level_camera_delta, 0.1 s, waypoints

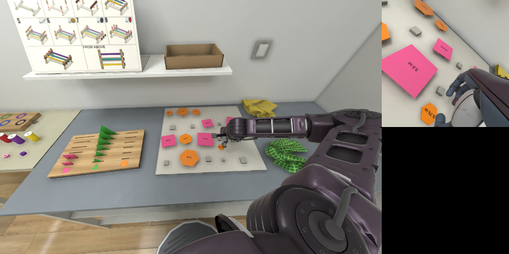R 154 509 375, 0 99 -10, 3 10 99, 19, tips 14 17 90, 14 61 91, 5 37 62, -9 34 55, -18 33 50. Base. Head -28 47. Camera 556, 0 73 68, 100 0 0

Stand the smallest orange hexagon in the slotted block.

R499506495507501499499t500500500i500499500r500500501l500500500 B500500500 E495501
